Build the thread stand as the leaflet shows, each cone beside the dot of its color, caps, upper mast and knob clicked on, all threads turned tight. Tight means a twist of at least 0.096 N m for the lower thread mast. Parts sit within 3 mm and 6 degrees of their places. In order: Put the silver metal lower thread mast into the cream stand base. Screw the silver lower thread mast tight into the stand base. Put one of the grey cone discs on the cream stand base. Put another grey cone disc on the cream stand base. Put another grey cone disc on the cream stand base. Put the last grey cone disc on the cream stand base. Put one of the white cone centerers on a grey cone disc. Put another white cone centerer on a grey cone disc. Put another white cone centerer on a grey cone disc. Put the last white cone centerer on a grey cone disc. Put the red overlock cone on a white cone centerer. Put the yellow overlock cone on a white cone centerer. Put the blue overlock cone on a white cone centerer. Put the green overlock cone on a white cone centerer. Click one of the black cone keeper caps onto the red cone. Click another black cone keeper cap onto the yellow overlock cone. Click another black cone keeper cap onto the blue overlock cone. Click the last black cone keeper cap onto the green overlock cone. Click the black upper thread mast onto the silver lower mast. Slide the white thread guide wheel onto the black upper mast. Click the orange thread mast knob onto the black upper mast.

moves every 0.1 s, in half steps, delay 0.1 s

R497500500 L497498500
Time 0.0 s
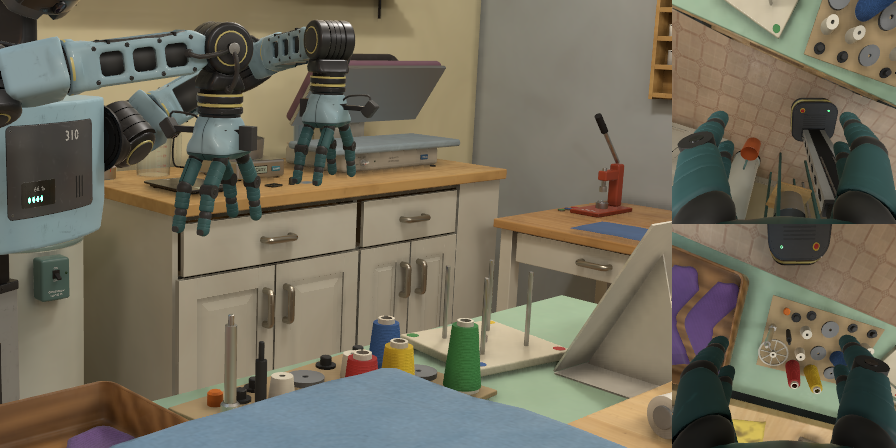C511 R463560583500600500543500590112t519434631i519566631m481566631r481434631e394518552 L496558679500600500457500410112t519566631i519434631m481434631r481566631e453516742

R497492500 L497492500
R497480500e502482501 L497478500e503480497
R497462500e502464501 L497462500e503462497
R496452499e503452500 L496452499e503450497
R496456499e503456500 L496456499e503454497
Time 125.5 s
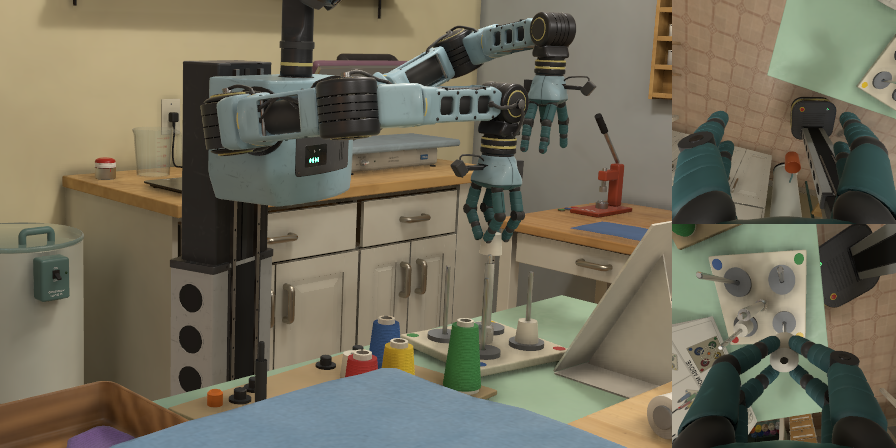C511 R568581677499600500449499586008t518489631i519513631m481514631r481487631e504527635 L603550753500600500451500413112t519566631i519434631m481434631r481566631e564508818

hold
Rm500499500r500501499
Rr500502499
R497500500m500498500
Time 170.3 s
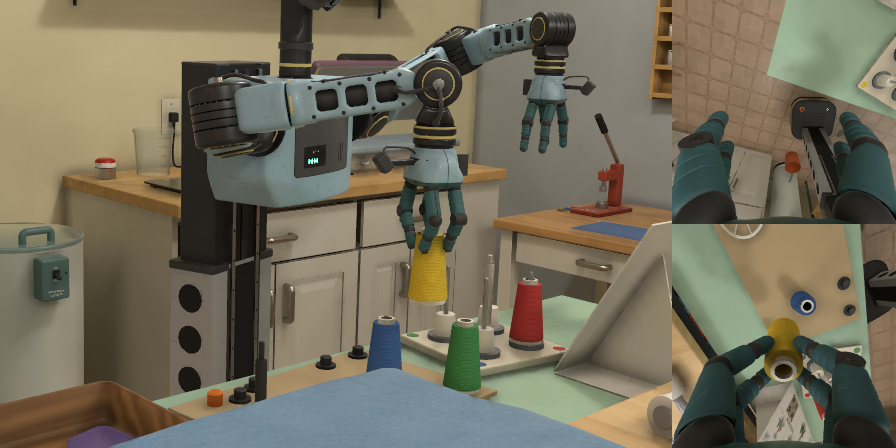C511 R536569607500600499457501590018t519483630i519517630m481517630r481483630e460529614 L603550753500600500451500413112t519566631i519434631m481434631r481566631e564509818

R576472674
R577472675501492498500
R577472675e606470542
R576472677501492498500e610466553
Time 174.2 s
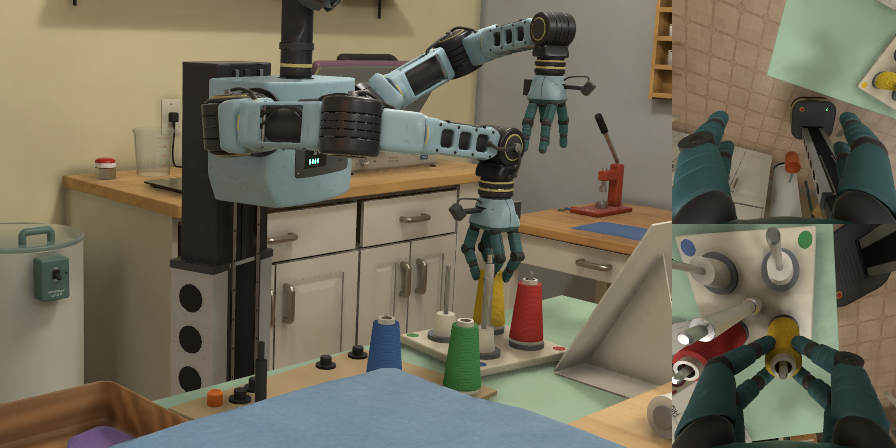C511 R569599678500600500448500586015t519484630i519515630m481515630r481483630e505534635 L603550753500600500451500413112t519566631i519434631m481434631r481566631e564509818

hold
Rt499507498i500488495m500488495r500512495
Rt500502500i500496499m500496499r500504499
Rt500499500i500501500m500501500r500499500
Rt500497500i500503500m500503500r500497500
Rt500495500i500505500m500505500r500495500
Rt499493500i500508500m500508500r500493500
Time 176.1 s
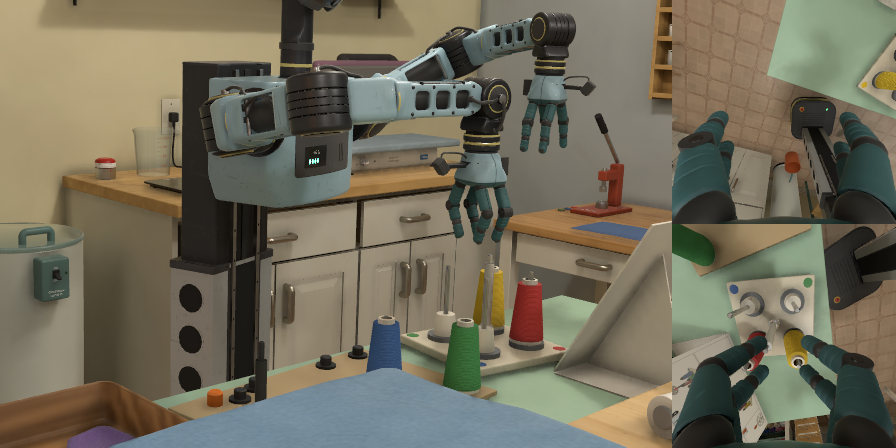C511 R560578666501600500451501587034t518475631i519526631m481525631r481475631e493525627 L603550753500600500451500413112t519566631i519434631m481434631r481566631e564509818

R389504346500508503500
R389508346500510503500e358522454
R389508346499510502500e364518469
R389508346497510503500
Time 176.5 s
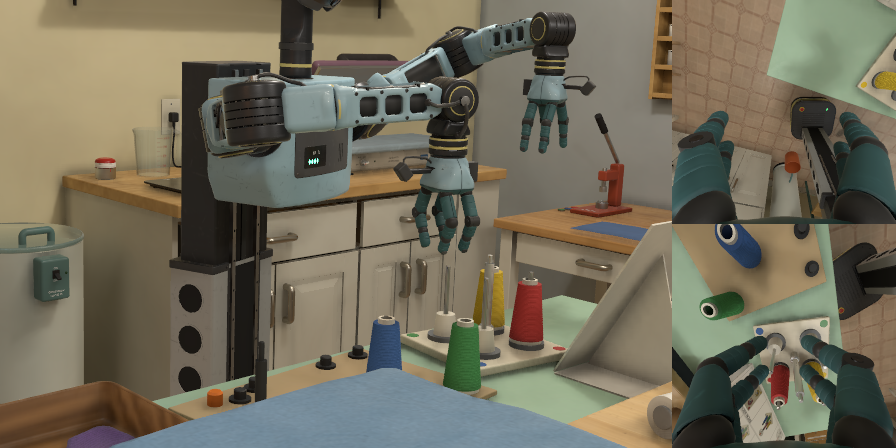C511 R542578639501600501455500589034t518475631i519526631m481525631r481475631e471528616 L603550753500600500451500413112t519566631i519434631m481434631r481566631e564509818

R389514349497510503500
R402538365
R418564389499506502500
R444580427
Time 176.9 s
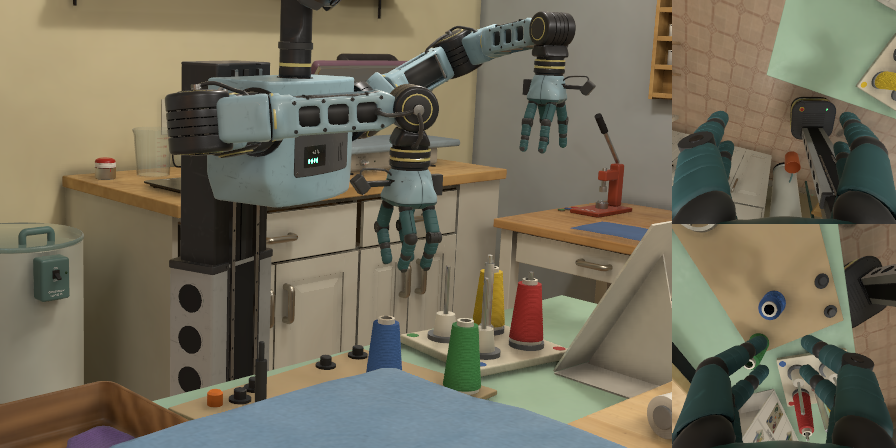C511 R526581617501600500460500591034t518475631i519526631m481525631r481475631e451532614 L602550753500600500451500413112t519566631i519434631m481434631r481566631e564509818

R467580459
R484558481
hold
R496512499
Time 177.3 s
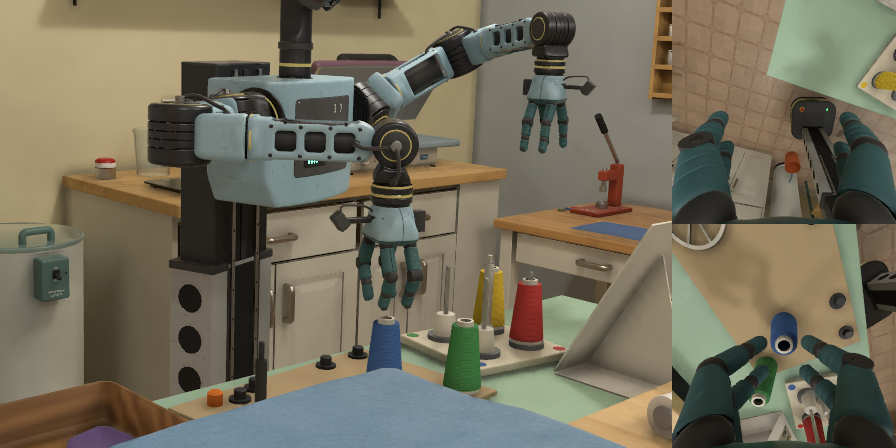C511 R521592609500600500461500592034t518475631i519526631m481525631r481475631e444536614 L603550753500600500451500413112t519566631i519434631m481434631r481566631e565509818

hold
hold
hold
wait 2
R500498503
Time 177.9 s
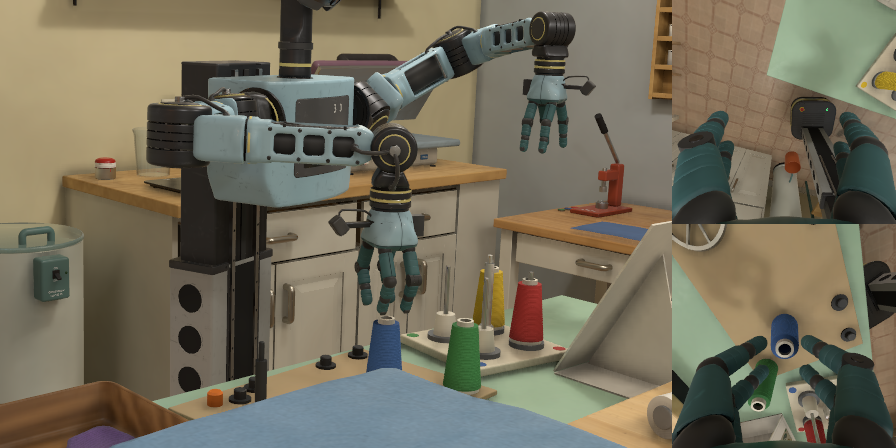C511 R521593609500600500461500592034t518475631i519526631m481525631r481475631e444536614 L603550753500600500451500413112t519566631i519434631m481434631r481566631e564509818

R502498504
hold
hold
hold
hold
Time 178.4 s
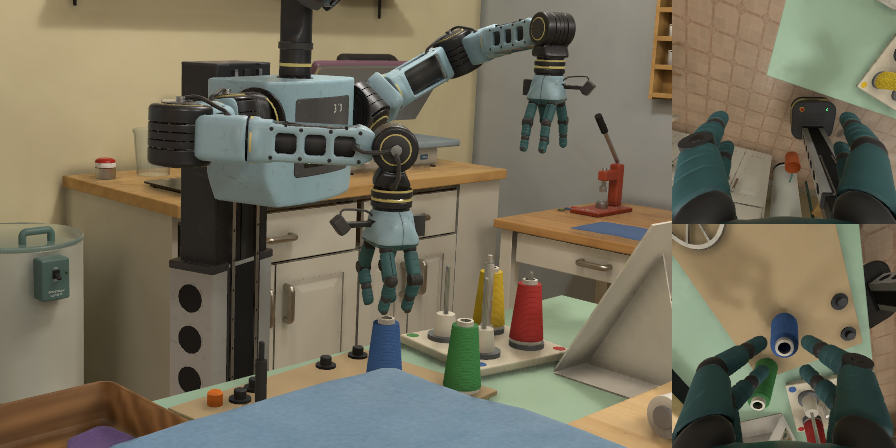C511 R521593609500600500461500592034t518475631i519526631m481525631r481475631e444536614 L603550753500600500451500413112t519566631i519434631m481434631r481566631e564509818

R497514503
R497528503
R497542503
R499548502
R499548502
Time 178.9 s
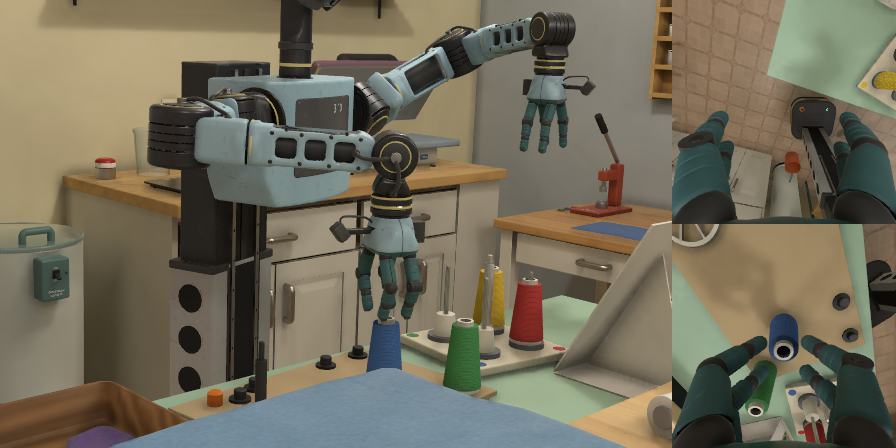C511 R521597609500600500461500592034t518475631i519526631m481525631r481475631e445537614 L603550753500600500451500413112t519566631i519434631m481434631r481566631e564509818

R499544502
R499530502
hold
hold
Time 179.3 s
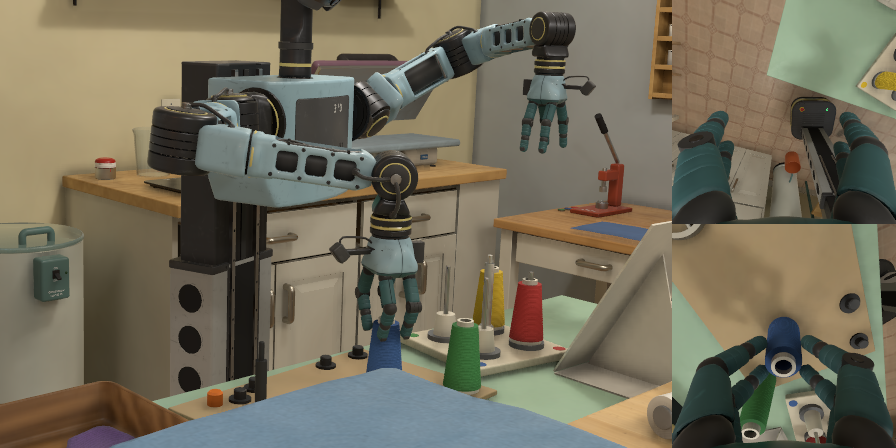C511 R521604609500600500461500592034t518475631i519526631m481525631r481475631e445539614 L603550753500600500451500413112t519566631i519434631m481434631r481566631e564509818

hold
hold
Rt500505500i500493500m500494500r500506500
Ri500489500m500489500r500511500
Rt500505500i500494500m500493500r500505500
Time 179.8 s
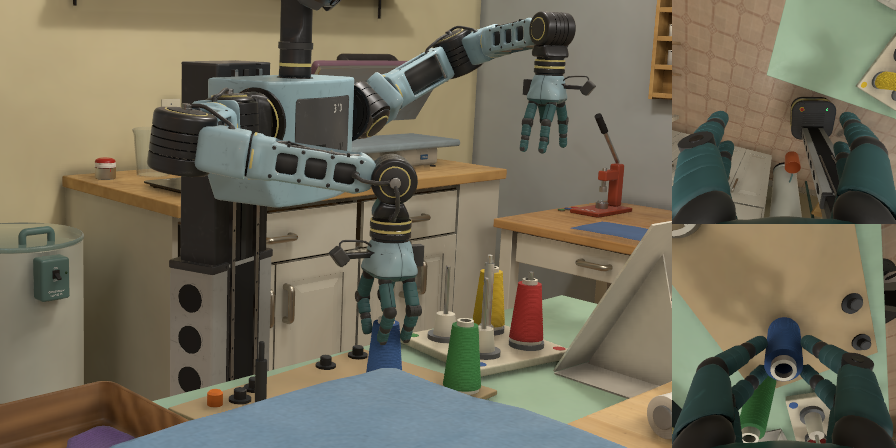C511 R521604609500600500461500592032t518476631i519524631m481524631r481476631e445539614 L603550753500600500451500413112t519566631i519434631m481434631r481566631e565509818

Ri500499500m500495500r500506500
Rt500504499i500493498m500496499r500506498
Rt500509497i500485495m500488496r500514495
Rt500513495i500478491m500481492r500520492
Ri500478491m500481492r500520492
R499494502
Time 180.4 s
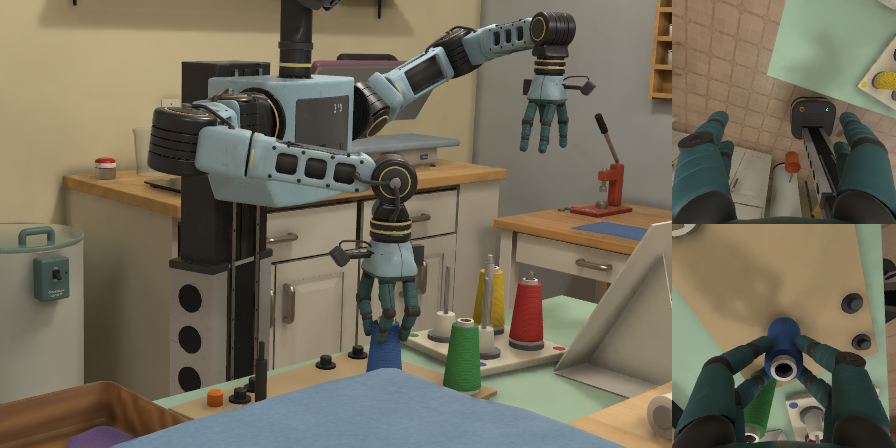C511 R521604609500600500461500592022t518481631i519519631m481517631r481482631e445539614 L603550753500600500451500413112t519566631i519434631m481434631r481566631e564509818

R499474502r500518492
R499446502i500480491
R500408503e502478501
R506380508e510468501
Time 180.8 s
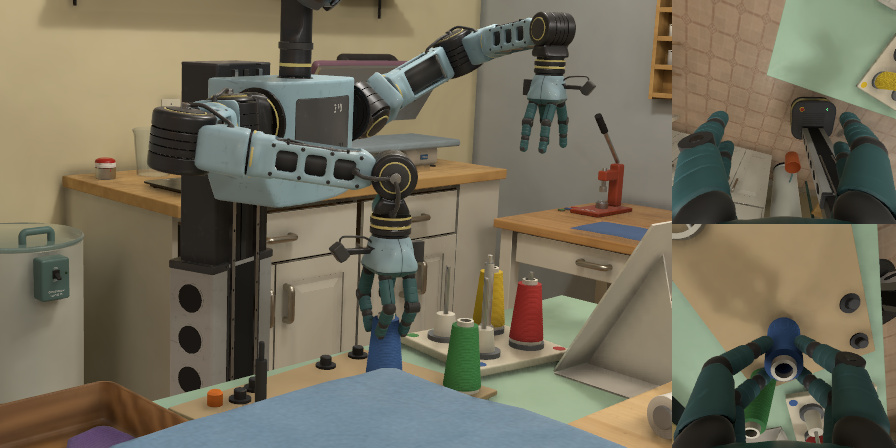C511 R521602609500600500461500592021t519481631i519519631m481517631r481483631e445538614 L603550753500600500451500413112t519566631i519434631m481434631r481566631e564509818

R526368528500498500500
R551372548502496501500
R581390571502492501500
R606412592500490503500
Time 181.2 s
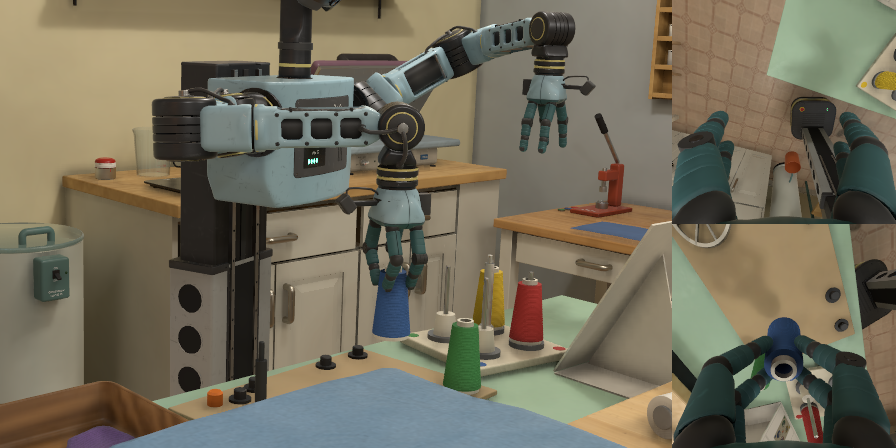C511 R524583612501600500460500592021t519481631i519518631m481517631r481483631e448533614 L602550753500600500451500413112t519566631i519434631m481434631r481566631e564509818

R621434608499488502500
R629448617500488500500e647458530
R631456618501486498500e644460543
R625462613500488497500
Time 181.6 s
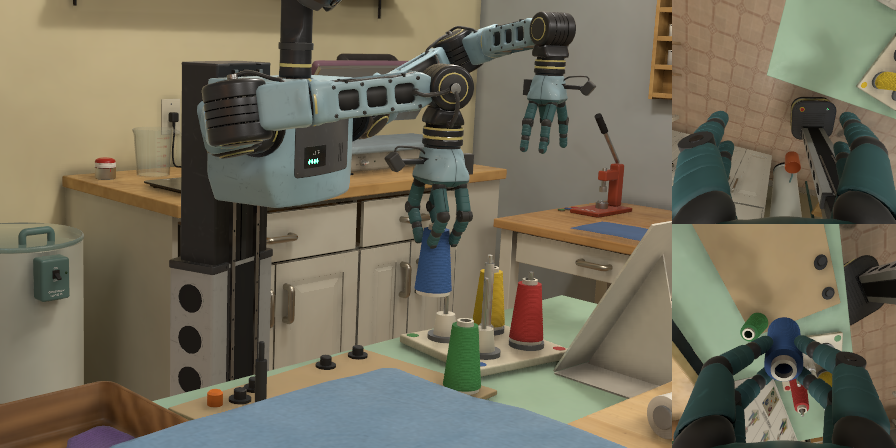C511 R542571627499600500455500589021t519481631i519518631m481517631r481483631e467527616 L603550753500600500451500413112t519566631i519434631m481434631r481566631e564509818

R602480594500490497500
R573496569500492497500
R542506540
hold
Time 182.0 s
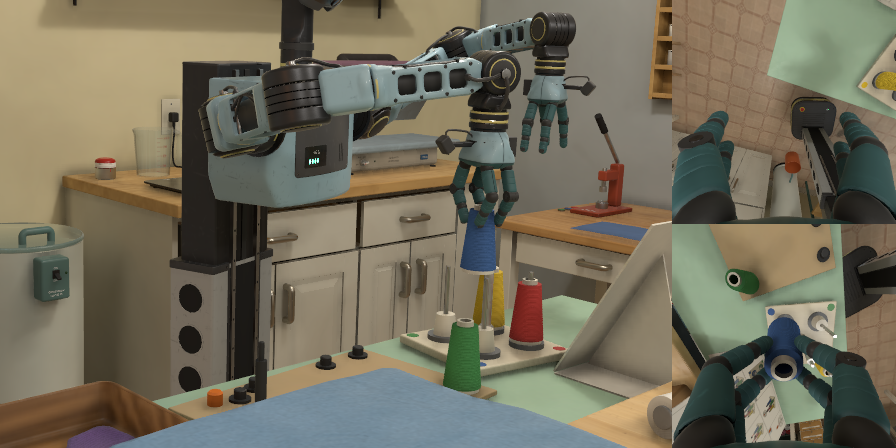C511 R558567641499600500450500587021t519481631i519518631m481517631r481483631e486523623 L603550753500600500451500413112t519566631i519434631m481434631r481566631e564509818

hold
hold
hold
hold
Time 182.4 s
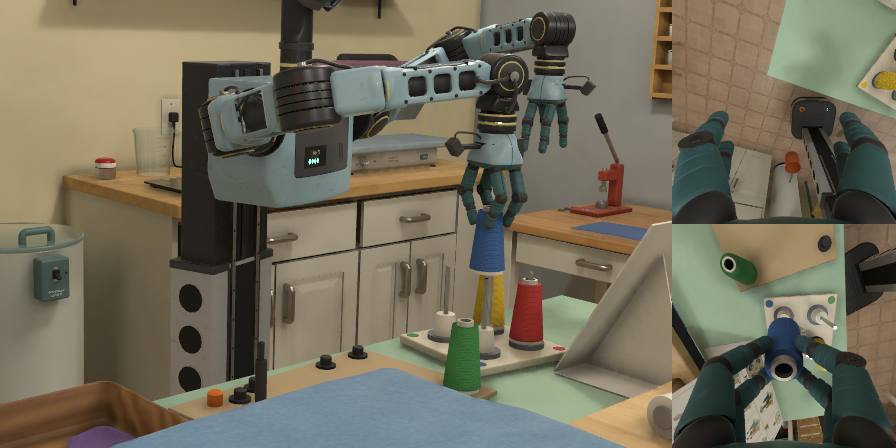C511 R562568645500600500449500586021t519481631i519518631m481517631r481483631e489523624 L603550753500600500451500413112t519566631i519434631m481434631r481566631e564509818

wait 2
R496498499
hold
R496498499
hold
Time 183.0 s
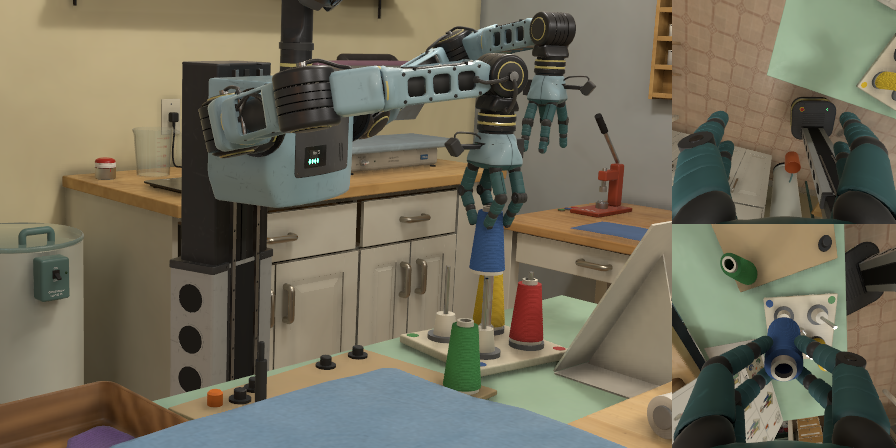C511 R562568644500600500449500586021t519481631i519518631m481517631r481483631e489523624 L603550753500600500451500413112t519566631i519434631m481434631r481566631e564509818

hold
R497506500
R497516500
R497528500
R498538499
R498554499
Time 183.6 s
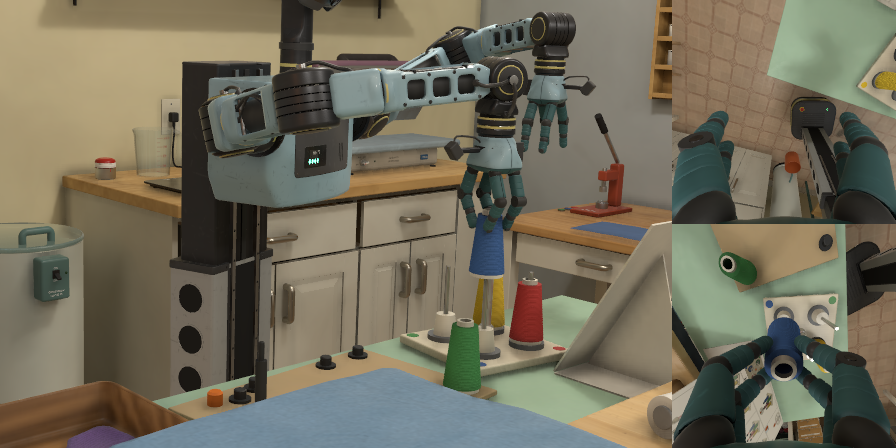C511 R562570644500600500449500586021t519481631i519518631m481517631r481483631e488524624 L603550753500600500451500413112t519566631i519434631m481434631r481566631e564509818

R497572500e501522496
R497584500
R497592500
R497594500
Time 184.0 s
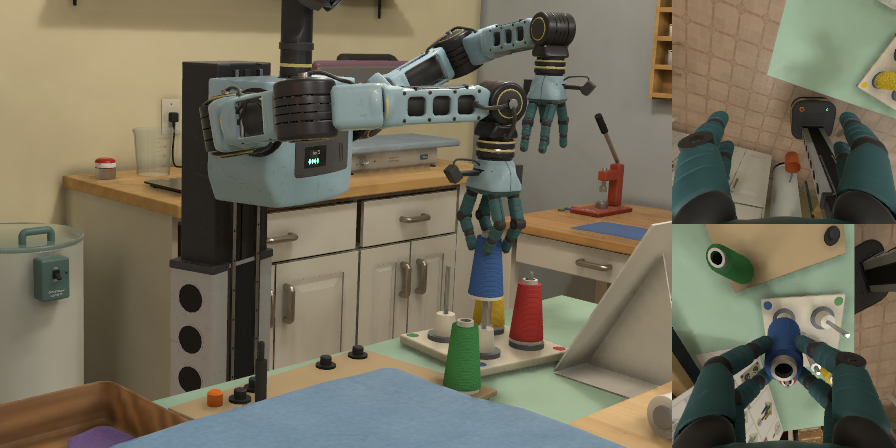C511 R562580644500600500449500586021t519481631i519518631m481517631r481483631e488527623 L603550753500600500451500413112t519566631i519434631m481434631r481566631e564509818

R496592502
R496580502
R497566500
R497542500
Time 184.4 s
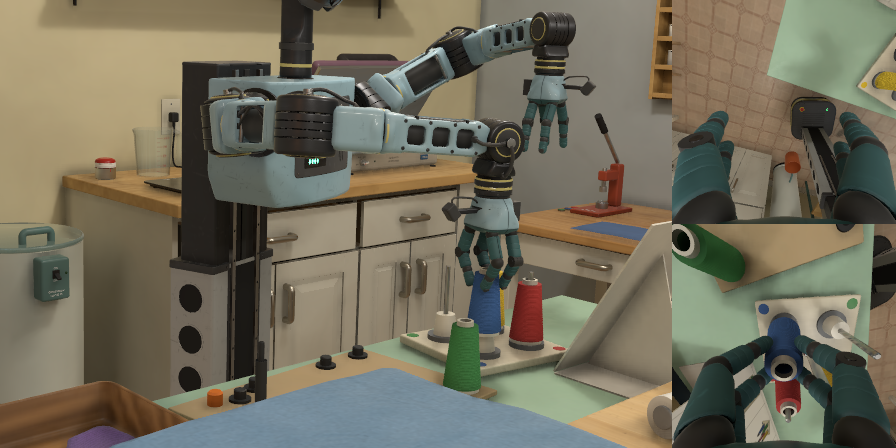C511 R562593644499600500449500586021t519481631i519518631m481517631r481483631e489533623 L603550753500600500451500413112t519566631i519434631m481434631r481566631e564509818

R497522500
hold
hold
hold
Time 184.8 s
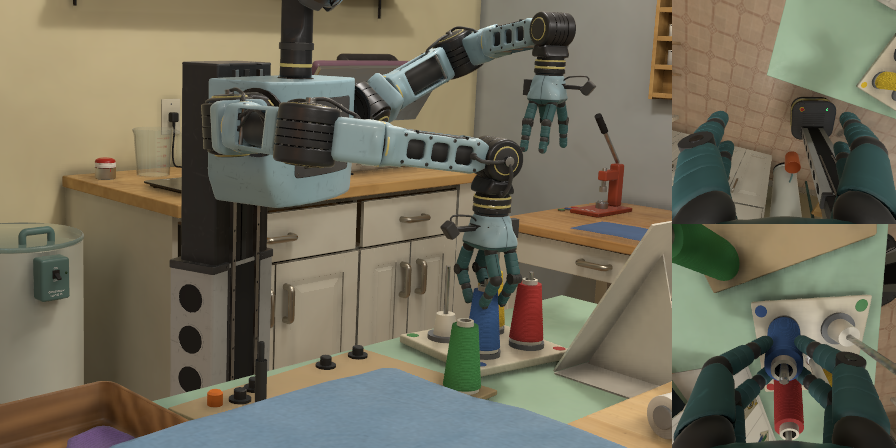C511 R562600644500600500449500586021t519481631i519518631m481517631r481483631e489536623 L603550753500600500451500413112t519566631i519434631m481434631r481566631e564509818

R497500500t500506499i500489497m500491497r500509497
Rt500501500i500501500m500501500r500501500
Rt500498500i500502500m500502500r500498500
Rt500496500i500504500m500504500r500496500
Rt500494500i500505500m500506500r500493500
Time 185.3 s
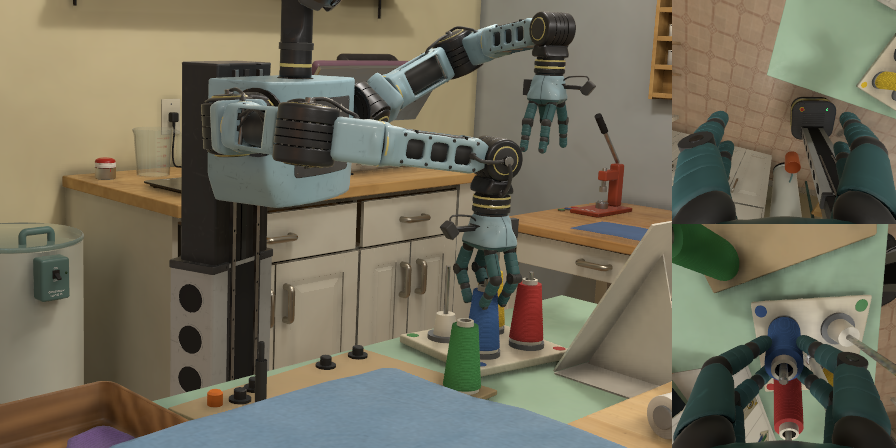C511 R562600644500600500449500586025t519480631i519521631m481519631r481482631e489536622 L603550753500600500451500413112t519566631i519434631m481434631r481566631e564509818

Rt500494500m500507500r500493500
Rt500498500m500504500
Rr500499500
R497484500
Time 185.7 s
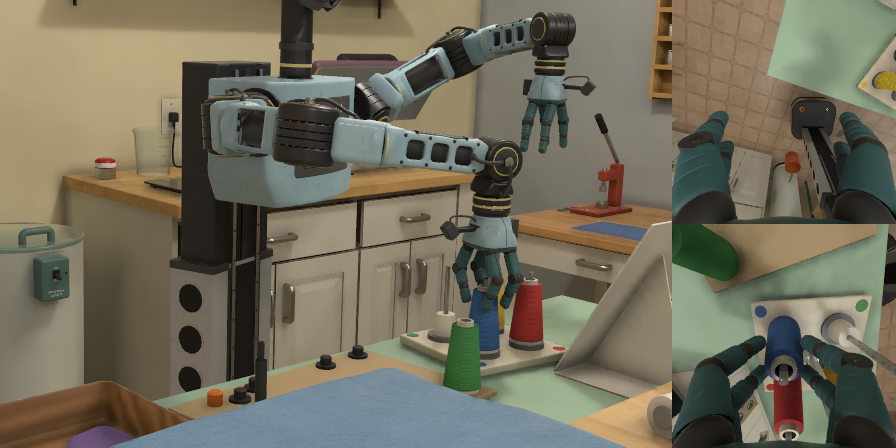C511 R562600644500600500449500586035t519474631i519525632m481525631r481475631e489536622 L603550753500600500451500413112t519566631i519434631m481434631r481566631e564509818

R497458500
R493426486500502500500e491468498
R486400464500504500500e480460493
R473406427500508500500e465462486
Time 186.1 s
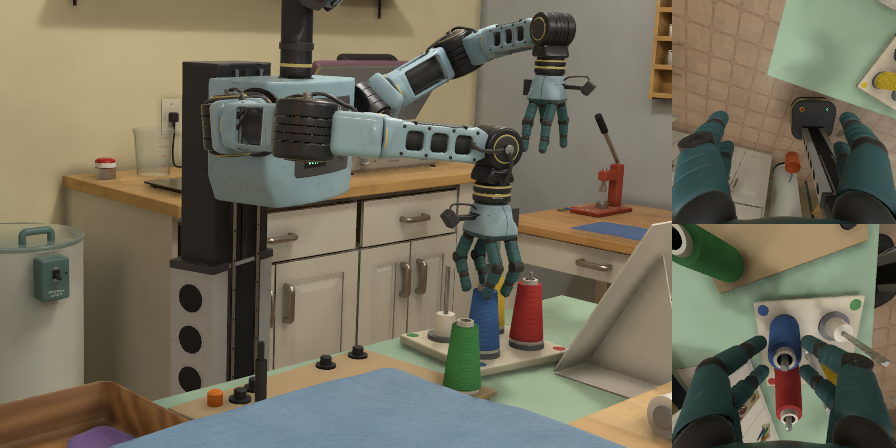C511 R562595644500600500449500586035t519475631i519526632m481525631r481475631e488534622 L603550753500600500451500413112t519566631i519434631m481434631r481566631e564509818

R458436386500512500500e448480477
R446478353500516500500e437498473
R439512336500518500500e437514473
R445538354500516500500e447520479
